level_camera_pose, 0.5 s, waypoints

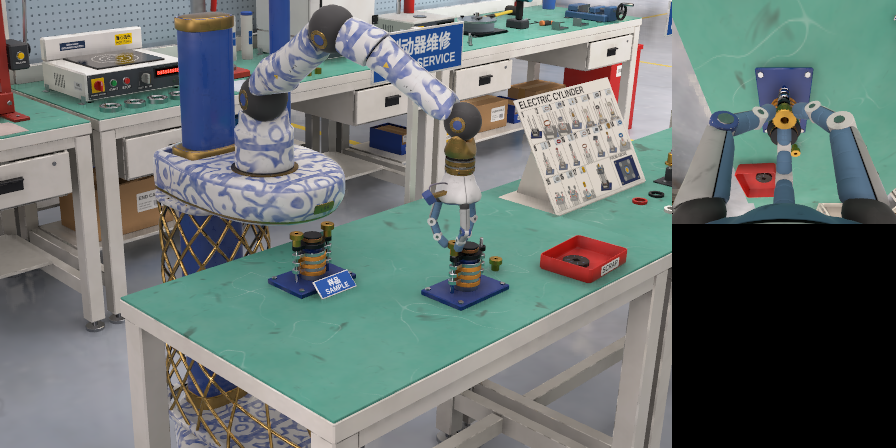R 248 721 1828, -1 100 0, -23 0 97, 22, tips 0 -19 146, 17 9 147, -16 9 146. Base. Camera 848, 0 35 94, 100 -1 0
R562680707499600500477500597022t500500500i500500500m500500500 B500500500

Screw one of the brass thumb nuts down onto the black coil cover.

R562680707499600500575501566006t500514493i479489488m518489489
